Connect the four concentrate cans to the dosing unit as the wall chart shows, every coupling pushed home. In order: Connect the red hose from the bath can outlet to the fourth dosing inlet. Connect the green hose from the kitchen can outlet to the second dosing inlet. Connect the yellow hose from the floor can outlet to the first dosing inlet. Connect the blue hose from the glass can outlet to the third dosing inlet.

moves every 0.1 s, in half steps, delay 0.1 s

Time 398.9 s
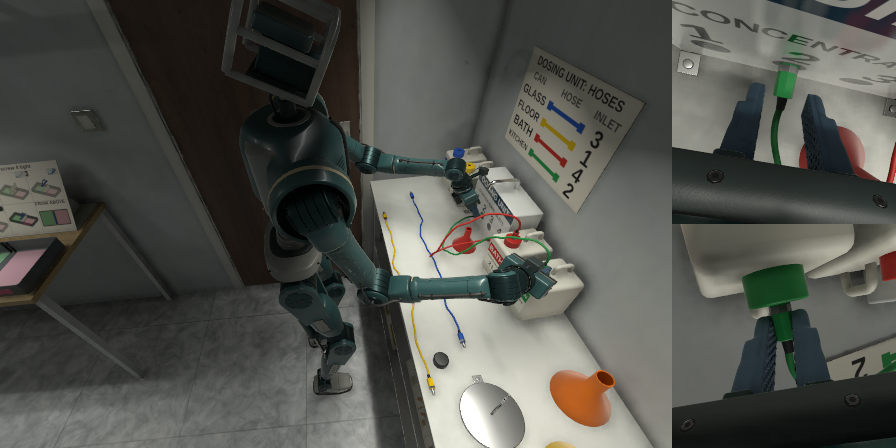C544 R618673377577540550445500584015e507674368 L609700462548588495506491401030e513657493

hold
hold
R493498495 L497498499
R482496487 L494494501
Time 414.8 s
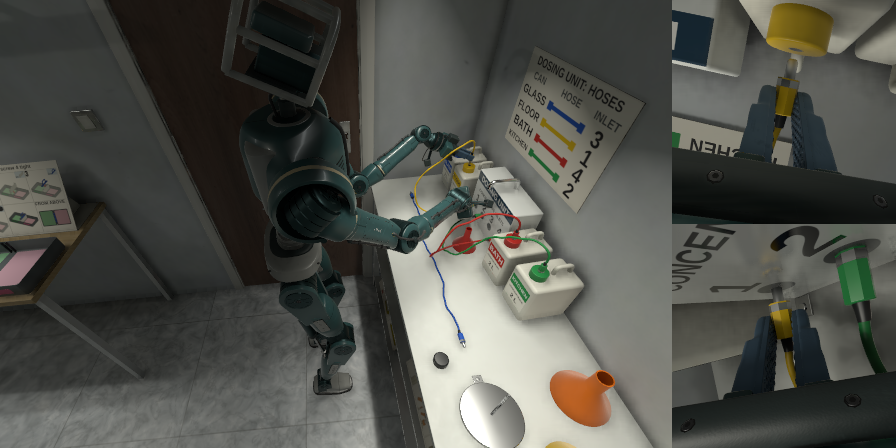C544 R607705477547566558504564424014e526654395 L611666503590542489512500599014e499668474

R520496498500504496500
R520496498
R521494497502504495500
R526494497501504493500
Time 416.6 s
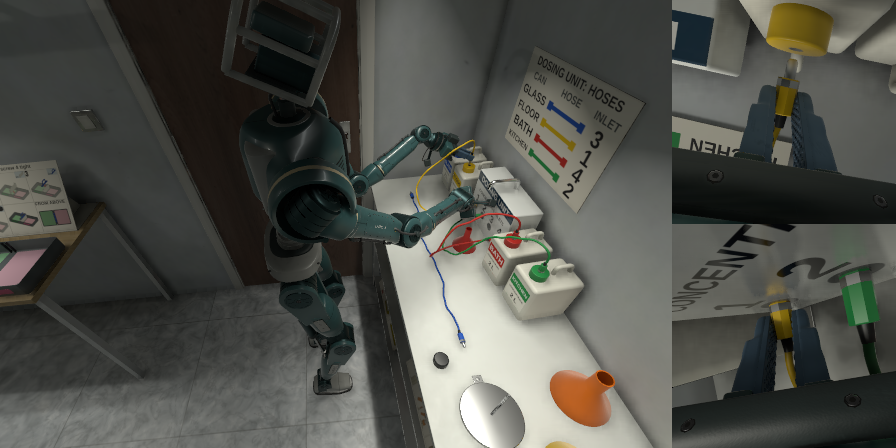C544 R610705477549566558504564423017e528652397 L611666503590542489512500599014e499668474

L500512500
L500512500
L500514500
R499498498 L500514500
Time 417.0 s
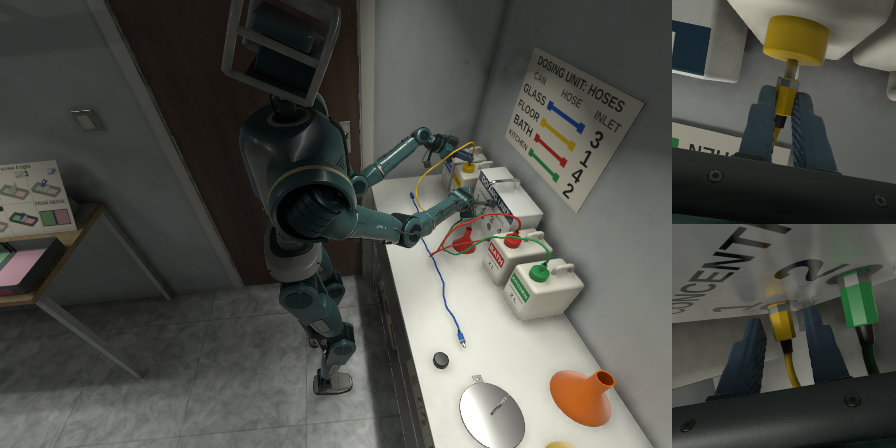C544 R610705477549566557504564423030e528652397 L612668503590542489512500599014e499669474

R497494495 L498516501
R496494493 L498518501
R496492493 L498522501500500504500
R496494493 L498524501501500506500
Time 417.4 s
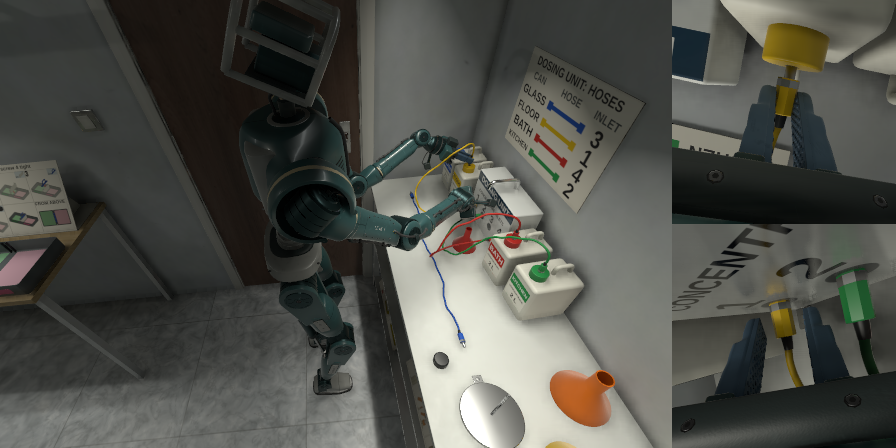C544 R609704476549566557504564423030e527653395 L612669503591541489512500599014e498669474

R496492493 L497526499
R497494495 L496530500500500509500
R497494495 L496534500
R496494493 L496538500
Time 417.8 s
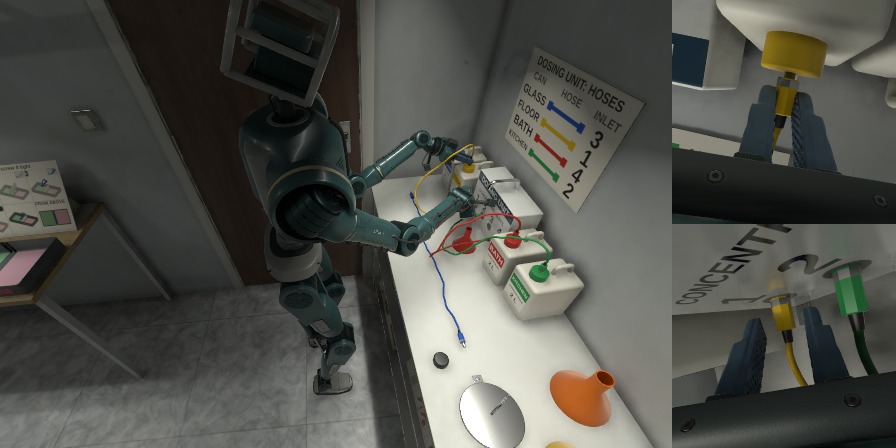C544 R608702474549566557504564423030e526655393 L612670503591540490511499599014e498669474

R496494493 L496542500500500512500
R497494495 L496540500
R497494495 L496544500500502513500
R497494495 L494550501
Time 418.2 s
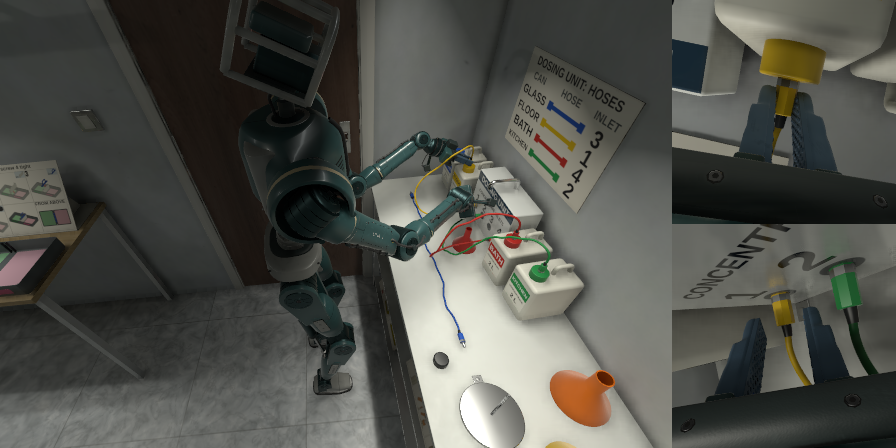C544 R607701473549565557504564423030e525657391 L612671503591541490511500599014e498669474

R505506504 L504504503500500500500
hold
hold
hold
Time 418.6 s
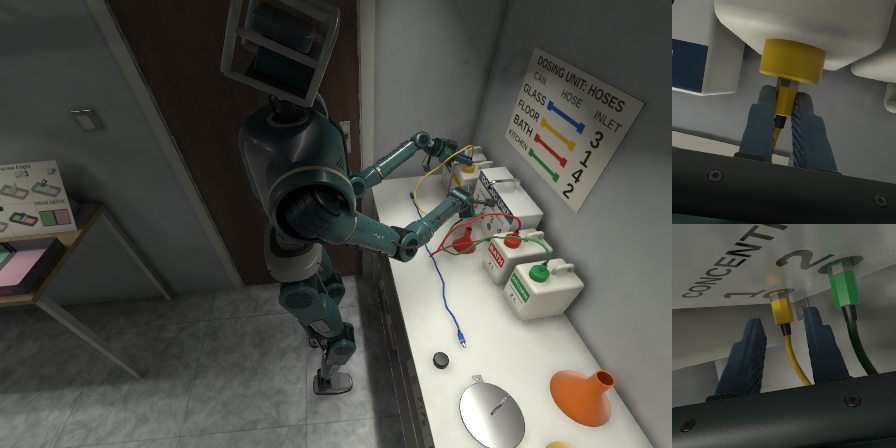C544 R607701473549566557504564423030e525658390 L612671503591541489512500599014e498669474

hold
hold
L501502502500500500500
hold
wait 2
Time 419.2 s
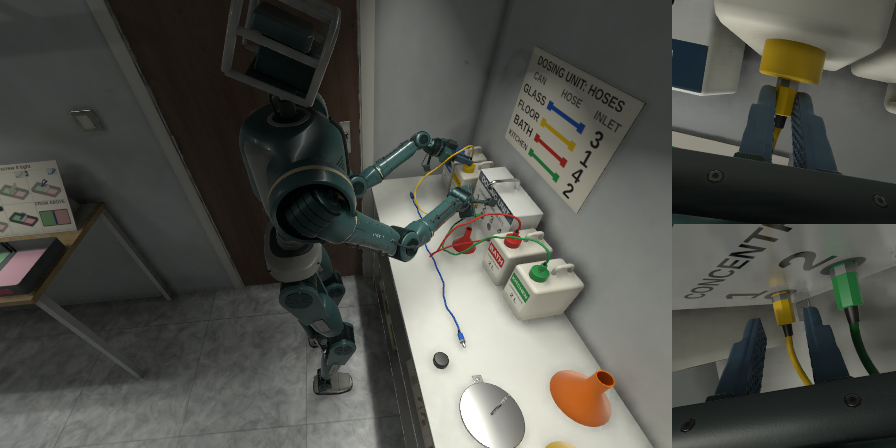C544 R607701473549566557504564423030e525658390 L612671503591541489512500599014e498669474

L500500500
hold
hold
hold
L500500500500500500516
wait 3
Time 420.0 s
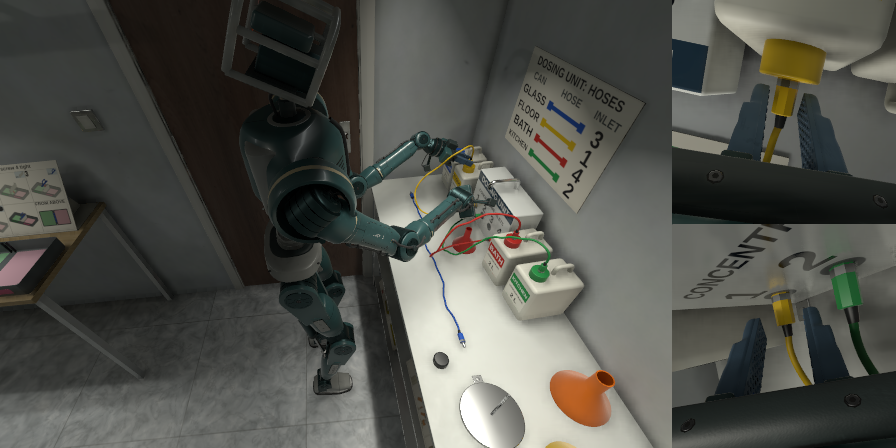C544 R607701473549566557504564423030e525658390 L612671503591541489512500599028e498669474

L498500501
R499498498 L488500502
R494494494 L473498505
R485488485498502501500 L456494508504502503500e469518506
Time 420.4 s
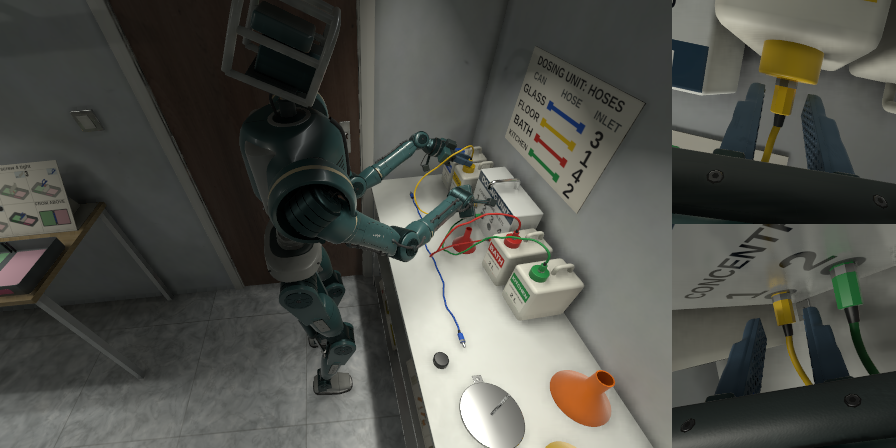C544 R607700473549566557504564423030e525658390 L609671503591541489512500599030e496670474

R473480476496508502504 L442494511507506505504e457526530
R449468464495516503500 L442498515514514508500e458522548
R425458450491524505500 L448504517518520513500e470514553
R412456439489530506500 L456508515524524514500
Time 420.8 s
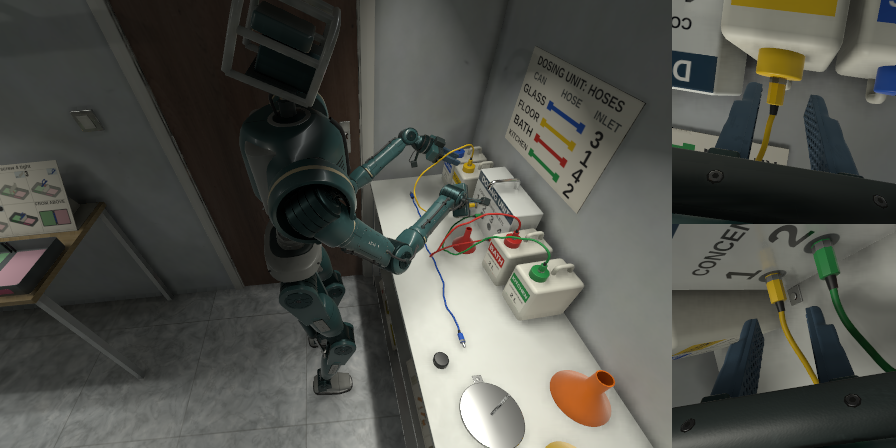C544 R599695467552568551497562422034e520664385 L599670506588546487518493598034e490674479

R407458430489534506500 L458514514526526513500
R404464425490534508500 L459518513526526513500
R405470422490532508500 L458518511527526512500
R407476417490532508500e439526476 L459518509530526513500
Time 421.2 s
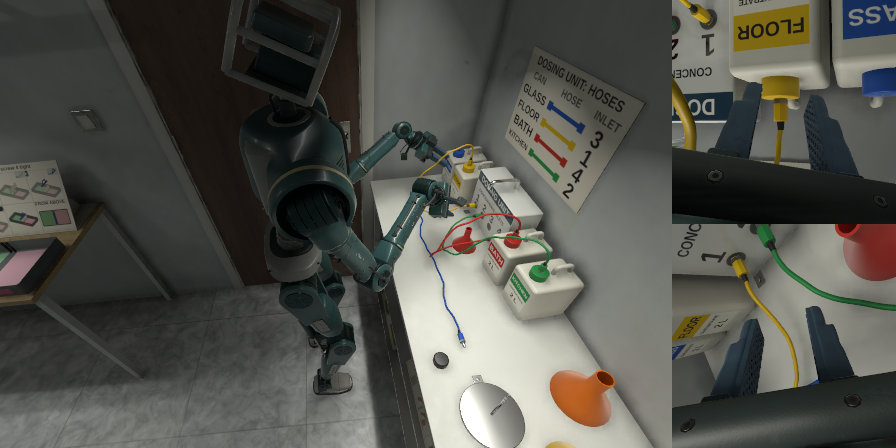C544 R579686452559573534476556421034e506673379 L590673509580557481537478590034e485675489

R409482413491532509500e442522473 L460522506530526513500
R412490405490534510500e440520469 L459526504530526513500
R418496399490534510500 L458526502532526512500
R427502392491536509500 L457528501534528511500
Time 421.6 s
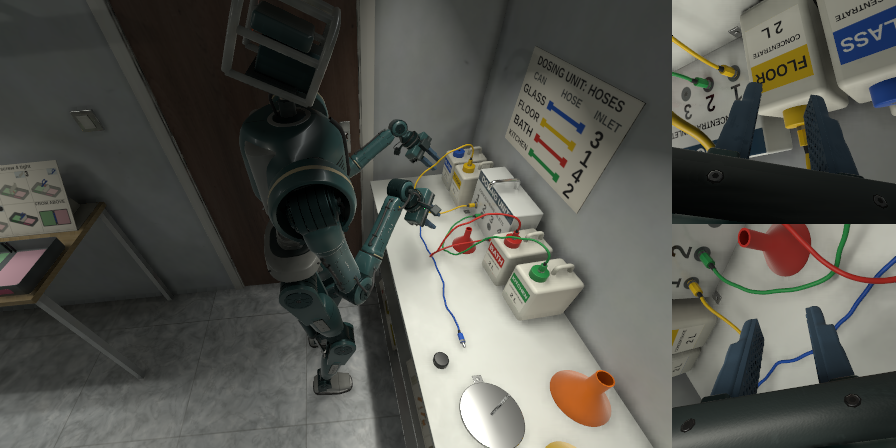C544 R560682433560578515454550426034e493678373 L581678510571568481555464575034e480676498

R436508387492536511500 L456532499535528510500
R450518379491538512500e449504453 L455534497536530512500
R466524375489540513500e457500451 L457536496537530514500
R484532374490540515500e466498455 L460538497540530515500
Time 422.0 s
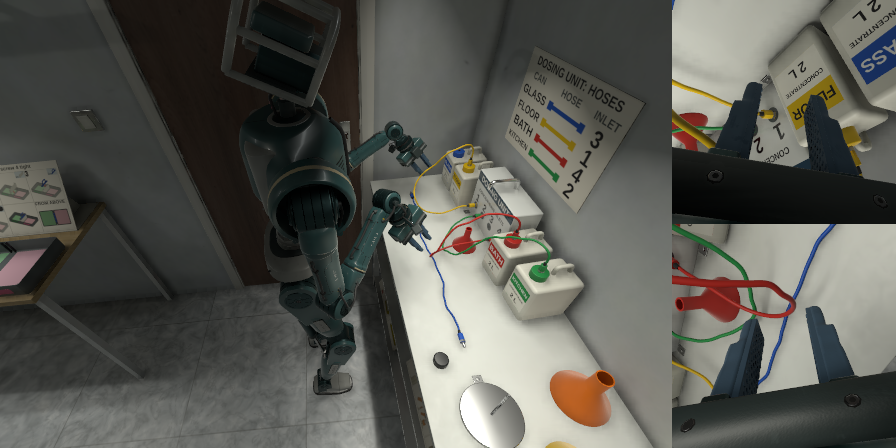C544 R548684409556583496433542439034e480680364 L572684509561578487572452550034e473676504

R500538375490540515500e474496462 L460540494541530516500
R518544379490542515500e491496471 L468540495542532518500
R531548385491542516500e508496482 L472544495541530521500
R543552395489542517500e528498494 L479546495542528523500
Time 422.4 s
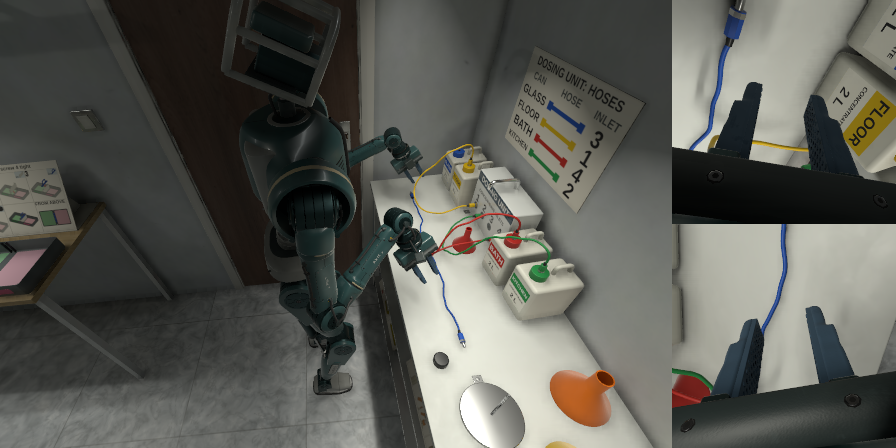C544 R549693384542587475414530459034e474680356 L564693508549587499586452517034e468674511

R551552402489540517500 L486548496541528525500
R556550415488538516500 L495548498541526525500
R557548425490538515500 L501546497538524525500
R545538446491530512500 L503536496529518520500
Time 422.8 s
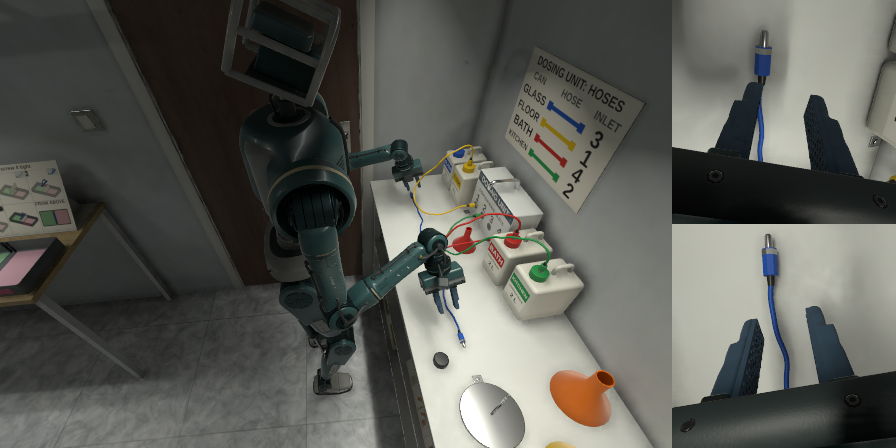C544 R560704364522589459403516484034e482679356 L562703508535592519594467487034e471672514

R532526467493520508500 L504526498520512516500
R516512487497510504500 L502512499511506508500
R507502496
hold
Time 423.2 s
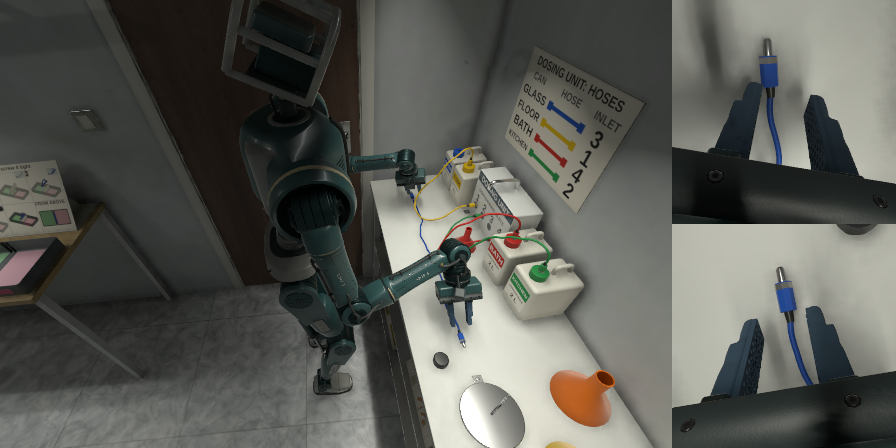C544 R566708358511588454401510497034e491678358 L563707508528592529595478476034e476671513

R500500500
hold
hold
R501510493498500505497 L498510505504500503496
R500520484499500510497 L496518514510498506500
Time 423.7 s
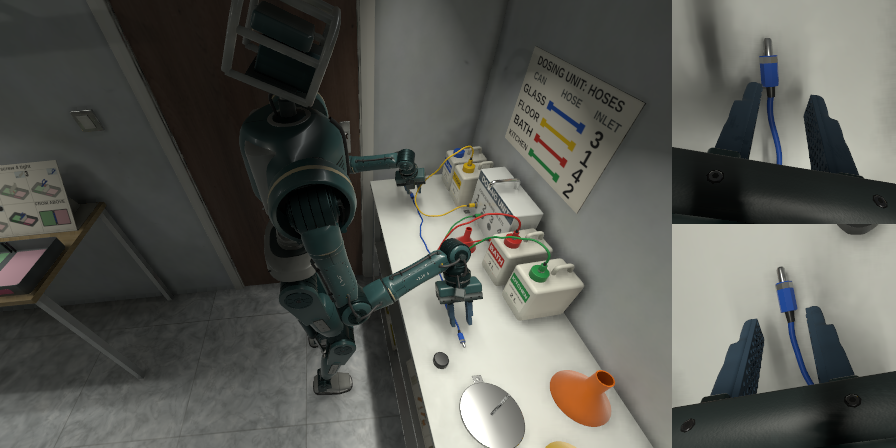C544 R566709357510588453401509496031e492678358 L562708508528592529595479476031e476671513

R501528477499500514500 L496526518514496508500
R501532477500502513500 L495530516514496508500
R502532483500502509500 L496530514e505498502
R500528491 L498528508
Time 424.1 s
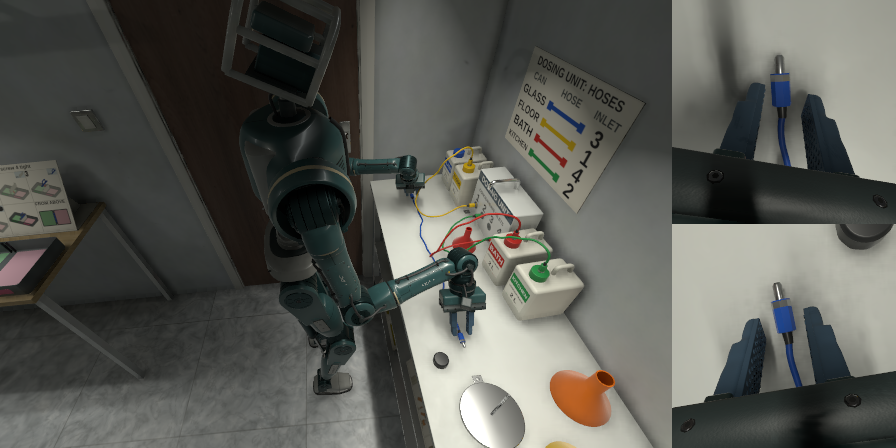C544 R566715353502588453400501497031e494678357 L561713511522590537596486477030e478671512

R501520497 L498520505502498499500
R500512500 L501512502
L500504500500500500500
hold
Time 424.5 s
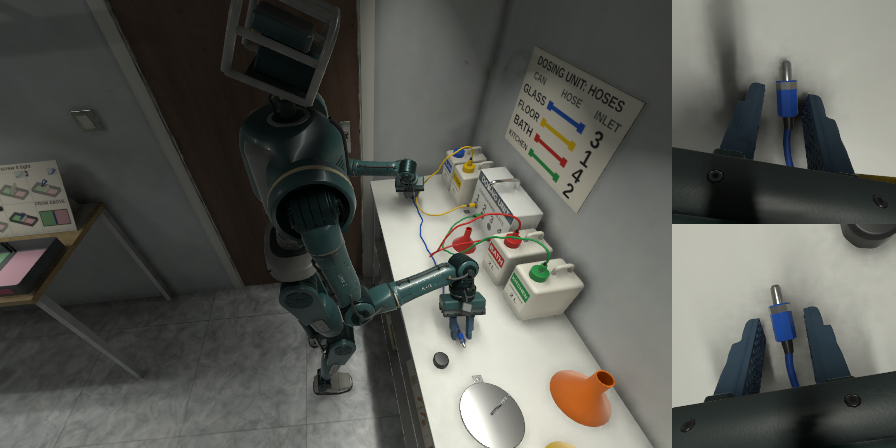C544 R566718352502588453400501497031e494677357 L561716512522590538596486478030e477671512

R500502500
R500502500500500500469 L500504500500500500470
hold
hold
hold
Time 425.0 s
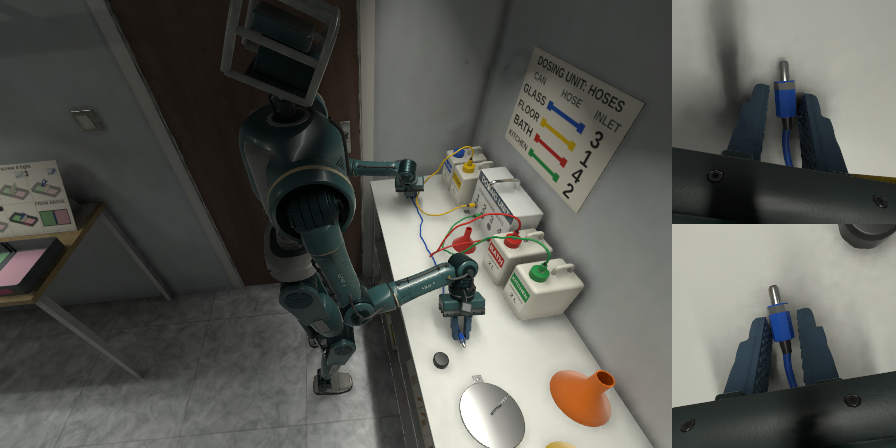C544 R566718352502588453400500497017e493678357 L561716512522590539596486478020e477671513

hold
hold
hold
hold
R499488503501498497500e497500490 L502488499
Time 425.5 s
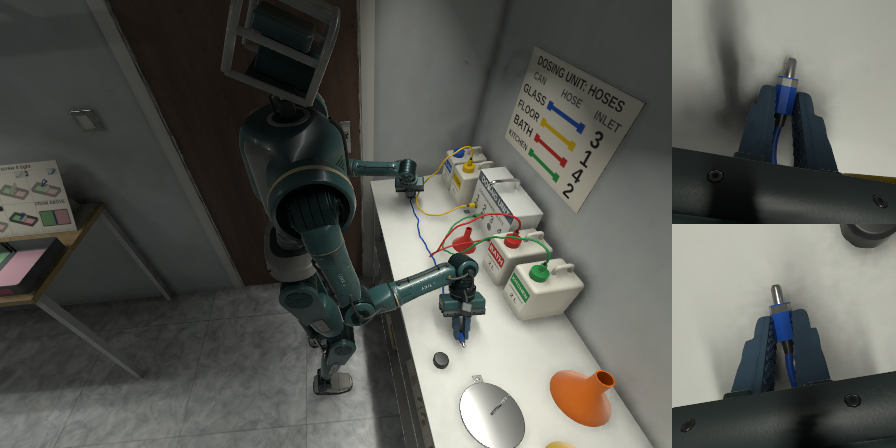C544 R566718352502588453400500497014e494678357 L561717512522590539597486478014e477671512

R497472506499496494500 L498470496496498497500
R486452521500488491500 L486442499489492492500
R474438537501478490500 L471424502481486485500
R455436556500466488500 L465418507471478480500
